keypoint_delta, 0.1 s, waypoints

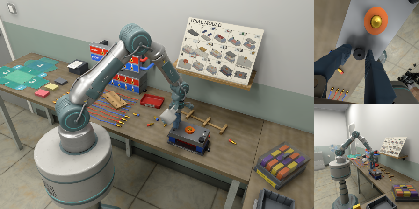R 124 942 1063, -2 100 -8, -25 -8 -96, 41. Camera 1059, 1 60 80, 100 -2 0

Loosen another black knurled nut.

R495500502515500486467500523
